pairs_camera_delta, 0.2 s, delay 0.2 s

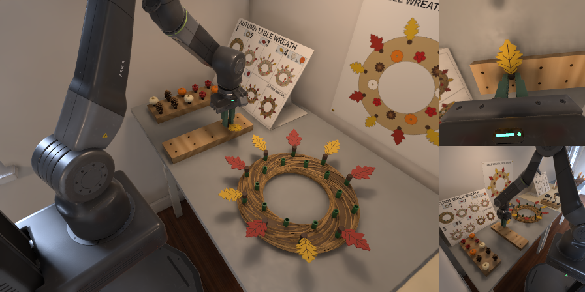R 29 -83 918, 0 70 72, -86 37 -36, 13. Base. Camera 618, -3 -74 -67

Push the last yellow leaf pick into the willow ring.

position x=+19 y=-27 z=-57 rotation rx=-0.4 ry=-2.3 rz=-2.3 grip=-3 | base forward=+0 left=+0 turn_left=+0.0
